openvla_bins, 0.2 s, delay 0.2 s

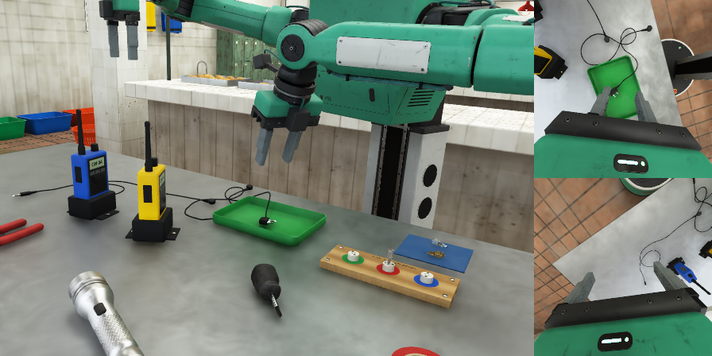R -339 -294 1042, -4 96 29, 60 26 -76, 110. L 14 -40 802, -22 81 55, 87 -10 49, 46. Camera 1174, 4 -96 -29

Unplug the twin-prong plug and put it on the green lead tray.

done
